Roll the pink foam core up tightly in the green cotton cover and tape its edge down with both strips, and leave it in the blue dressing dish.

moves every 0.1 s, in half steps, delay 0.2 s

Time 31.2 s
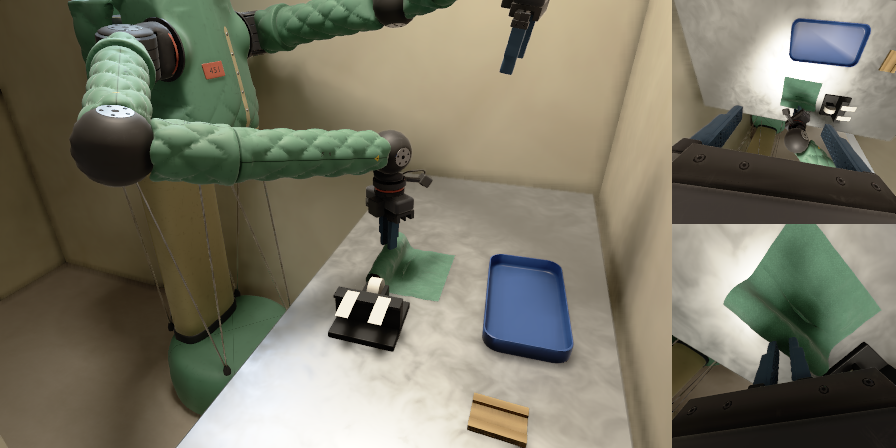C528 R520625468500600499546499411016e411542412 L574529460488598516453508412110e532504567

R485498510502522501500
hold
R499498502500500500500
hold
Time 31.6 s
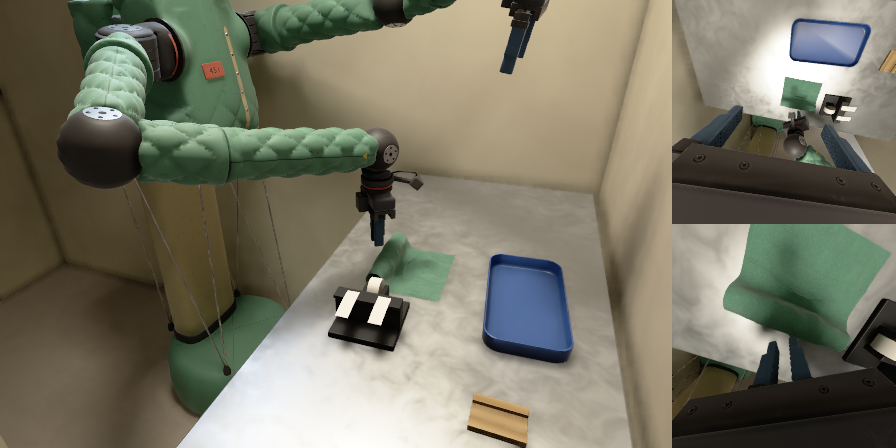C528 R515625470500600500519500402016e407542411 L574529460488598515453508412110e532504567

hold
R498496503500500500525
hold
hold
hold
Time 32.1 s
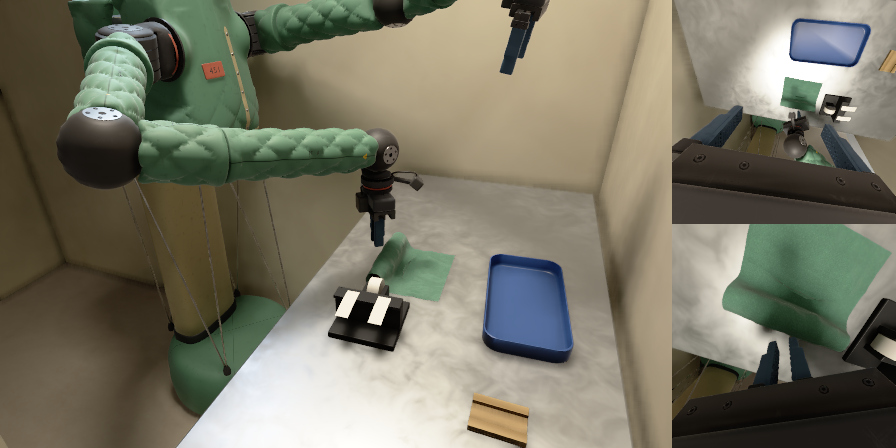C528 R515625470500600500519500402017e407542411 L574529460488598516453508412110e532504567

R502502501
R505510499
R508518498
R505522499
